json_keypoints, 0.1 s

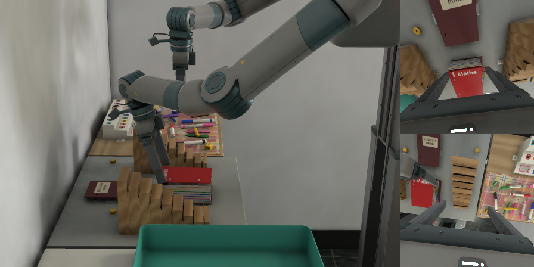R 516 -216 213, 0 0 -100, -1 -100 0, 128. L 562 1 78, -30 2 -95, -5 -100 -1, 116. Base. Camera 477 1567 760, -1 -94 -34, -100 1 1
{"right": {"points": [515.7, -216.4, 333.4, 516.2, -142.3, 213.5, 515.1, -290.2, 213.2]}, "left": {"points": [597.9, -1.9, 192.1, 558.6, -67.1, 77.1, 565.6, 68.5, 78.0]}, "base": [0.0, 0.0, 0.000]}

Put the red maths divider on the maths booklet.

{"right": {"points": [515.9, -216.5, 333.2, 516.3, -142.4, 213.4, 515.2, -290.3, 213.1]}, "left": {"points": [600.8, -2.2, 191.1, 562.0, -63.6, 76.2, 568.5, 64.0, 76.9]}}
